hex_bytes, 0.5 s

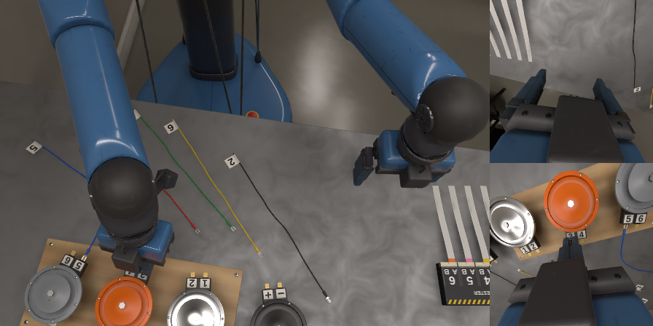R -161 709 98, -7 96 -26, -97 0 25, 5. L 235 659 229, 0 100 -1, -100 0 3, 94. Camera 775, 0 93 36, 100 0 0

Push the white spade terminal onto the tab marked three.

82380986D8078E57FAF5483B80C8188017ED801000
